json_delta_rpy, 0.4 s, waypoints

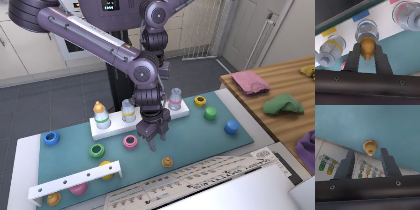R 589 0 110, 17 10 -98, -50 86 0, 44. L 399 49 176, 0 0 -100, 50 87 0, 24. Base. Camera 905 -138 670, -63 26 -73, 35 94 3

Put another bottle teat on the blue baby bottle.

{"right": {"position": {"x": 25.7, "y": 20.9, "z": -28.0}, "rotation": {"roll": 1.3, "pitch": -2.5, "yaw": 0.0}, "grip": 0.41}, "left": {"position": {"x": -0.1, "y": 0.3, "z": -0.1}, "grip": 0.20}}
